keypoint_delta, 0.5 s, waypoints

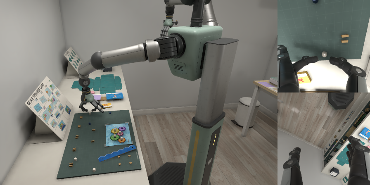R 264 256 1741, 0 100 0, -72 0 -69, 126, tips 0 -75 145, 23 74 147, 0 74 147, -23 74 147. L -347 712 1187, 6 100 0, -100 6 2, 26, tips 0 23 129, 23 -100 132, 0 -21 130, -23 -103 129. Base. Camera 744, 1 42 91, 100 -1 0

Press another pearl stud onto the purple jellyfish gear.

R500500500500500500500500500 L500508500507501499493501499t500496500i500496497m500504500r500501500 B500500500
